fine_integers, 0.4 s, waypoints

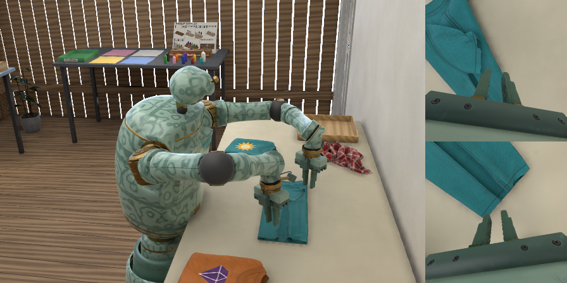R 471 -97 83, 6 3 -100, 89 -46 4, 20. L 546 173 92, -1 1 -100, 88 -47 -1, 22. Base. Camera 745 -1338 919, -33 86 -40, 94 35 -3
47120,-9743,8324,26720,16285,1041,1986,54639,17286,9227,-26798,-16170,118,2188,0,0,0

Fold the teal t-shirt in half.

45541,-10117,8296,29323,10718,1521,1986,55364,10379,9257,-29513,-10619,226,2188,0,-1,0
